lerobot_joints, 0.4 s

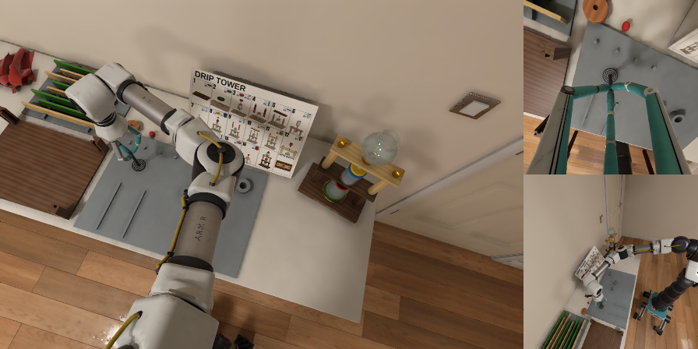R joints 36 65 -35 69 -111 86 -12, 508 -549 119, 0 0 -100, -99 -11 0, 4, tips 0 -7 198, 7 4 199, -10 5 199. Torso joints 448. Base. Camera 3 -365 1001, 11 -37 -92, -85 -51 10
{"j1.pos": 36.3, "j2.pos": 64.7, "j3.pos": -34.6, "j4.pos": 68.7, "j5.pos": -110.7, "j6.pos": 86.3, "j7.pos": -12.3, "grip.pos": 2, "thumb_x.pos": 0.0, "thumb_y.pos": -6.7, "thumb_z.pos": 198.4, "index_x.pos": 6.8, "index_y.pos": 3.6, "index_z.pos": 198.9, "middle_x.pos": -9.9, "middle_y.pos": 5.5, "middle_z.pos": 198.8, "t1.pos": 448.3, "forward.pos": 0.0, "left.pos": 0.0, "turn_left.pos": 0.0}

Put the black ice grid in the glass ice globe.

{"j1.pos": 37.8, "j2.pos": 65.9, "j3.pos": -34.2, "j4.pos": 70.4, "j5.pos": -110.0, "j6.pos": 88.8, "j7.pos": -11.5, "grip.pos": 0, "thumb_x.pos": 0.0, "thumb_y.pos": 1.7, "thumb_z.pos": 195.4, "index_x.pos": -6.3, "index_y.pos": -3.3, "index_z.pos": 192.9, "middle_x.pos": 3.6, "middle_y.pos": -2.1, "middle_z.pos": 193.2, "t1.pos": 448.4, "forward.pos": 0.0, "left.pos": 0.0, "turn_left.pos": 0.0}
